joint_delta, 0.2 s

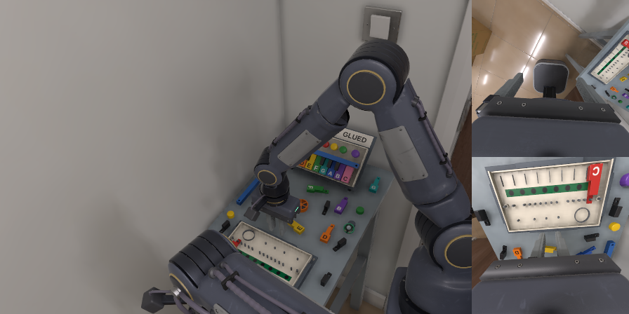R joints -3 28 -28 111 -9 36 -78, 403 -340 60, 0 0 -100, 90 -44 0, 20. L joints -30 29 3 86 -19 77 38, 444 38 264, 0 0 -100, 0 -100 0, 110. Torso joints 501. Base. Camera 324 285 901, 18 -71 -68, -98 -13 -12

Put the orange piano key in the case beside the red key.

R526434478591465459468500 B500500500
